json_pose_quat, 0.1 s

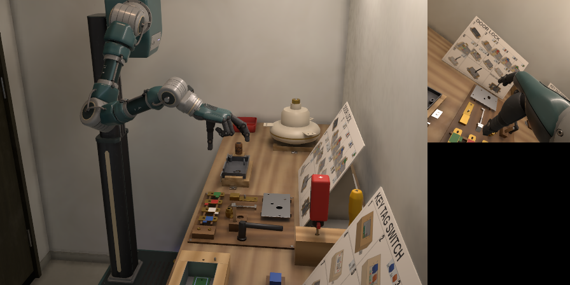R 440 -440 196, 31 -1 -95, 95 -1 31, 96, tips 15 -12 123, 24 104 125, 6 106 125, -10 40 70, -21 38 63. Base. Camera 611 -1783 693, -15 93 -35, 99 15 -2
{"arm": {"position": [0.440, -0.440, 0.196], "rotation": [0.112, 0.701, 0.696, 0.108], "gripper": 0.096, "thumb": [0.015, -0.012, 0.123], "index": [0.024, 0.104, 0.125], "middle": [0.006, 0.106, 0.125], "ring": [-0.010, 0.040, 0.070], "little": [-0.021, 0.038, 0.063]}, "base": [0.000, 0.000, 0.000]}

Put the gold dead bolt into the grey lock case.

{"arm": {"position": [0.443, -0.438, 0.198], "rotation": [0.095, 0.703, 0.699, 0.092], "gripper": 0.082, "thumb": [0.015, -0.001, 0.124], "index": [0.024, 0.090, 0.126], "middle": [0.006, 0.094, 0.125], "ring": [-0.010, 0.040, 0.066], "little": [-0.021, 0.039, 0.060]}}
